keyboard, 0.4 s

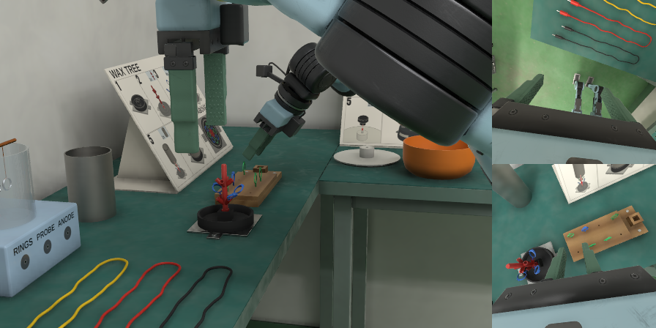R 9 304 1247, -54 79 27, 45 0 90, 31. L -45 124 617, 0 100 0, 17 0 99, 110. Base. Camera 416, -1 26 97, 100 2 0

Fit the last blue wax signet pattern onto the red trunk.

R> a16 f26 w45 k1 q9 l2
